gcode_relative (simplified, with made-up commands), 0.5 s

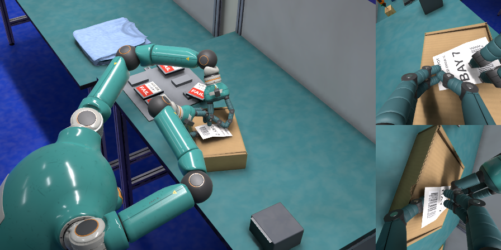R 484 217 100, 68 26 -68, 58 38 72, 28, tips 0 -28 146, 12 18 146, -12 17 147. L 564 229 88, 18 -64 -75, -96 4 -26, 0, tips 0 5 144, 12 -3 146, -12 -4 144. Base. Camera 180 -1086 1327, 14 72 -67, 98 -17 2

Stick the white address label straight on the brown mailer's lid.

T1 G91 G1 X-4.3 Y0.1 Z-0.6 A0.0 B0.0 C0.0 S26.8
T1 M100 (thumb) 0.0 7.7 0.9
T2 M100 (thumb) 0.0 -21.9 -11.1
T2 M100 (index) 0.0 15.7 -8.4
T2 M100 (middle) 0.0 16.3 -7.8
